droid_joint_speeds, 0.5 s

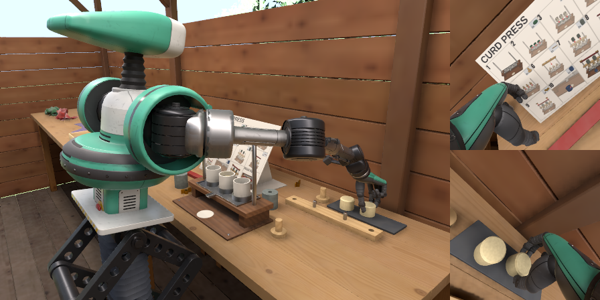R joints 91 32 -110 51 -110 39 -145, 714 -299 43, 0 -17 -99, 100 0 0, 44, tips 15 15 125, 24 75 126, 6 73 126, -10 41 66, -21 39 59. L joints 43 88 -41 97 87 -47 1, 513 462 152, 0 0 -100, -99 14 0, 69, tips 15 -5 125, 23 -89 125, 6 -89 126, -10 -40 66, -22 -39 59. Torso joints 236. Base. Camera -267 -839 553, 56 78 -28, 81 -59 -3

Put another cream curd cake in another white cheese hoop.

[0.18, 0.16, -0.02, 0.39, -0.12, 0.17, 0.20, 0.72, 0.000, 0.006, -0.001, -0.002, -0.003, -0.002, 0.000, -0.002, -0.001, 0.000, 0.000, -0.009, 0.000, 0.000, -0.005, 0.00, 0.00, 0.00, 0.00, 0.00, 0.00, 0.00, 0.28, 0.000, 0.000, 0.000, 0.000, 0.000, 0.000, 0.000, 0.000, 0.000, 0.000, 0.000, 0.000, 0.000, 0.000, 0.000, 0.000, 0.000, 0.000, 0.000]
